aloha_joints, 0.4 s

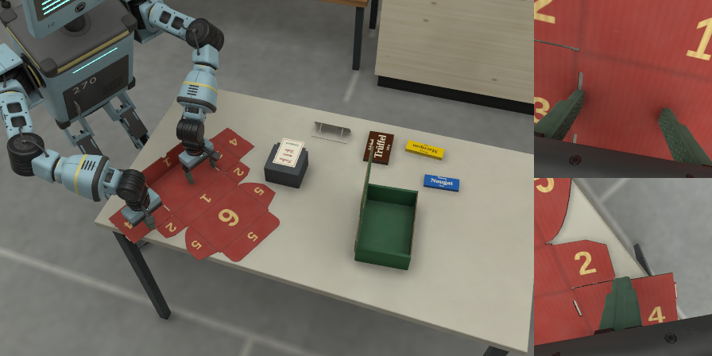R joints 118 23 -106 63 -80 76 36, 631 -187 54, -1 3 -100, 5 -100 -3, 0. L joints 126 11 -126 78 -72 59 61, 553 71 15, 0 0 -100, 3 -100 0, 89. Torso joints 403. Base. Camera 1632 -472 1445, -49 37 -78, 68 73 -7
[2.205, 0.184, -2.197, 1.365, -1.253, 1.037, 1.071, 0.81, 2.057, 0.404, -1.855, 1.099, -1.403, 1.320, 0.623, 0.00, 0.403, 0.000, 0.000, 0.000]

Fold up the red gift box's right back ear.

[2.179, 0.179, -2.205, 1.351, -1.256, 1.028, 1.061, 0.81, 1.983, 0.336, -1.865, 0.936, -1.426, 1.284, 0.541, 0.00, 0.402, 0.000, 0.000, 0.000]
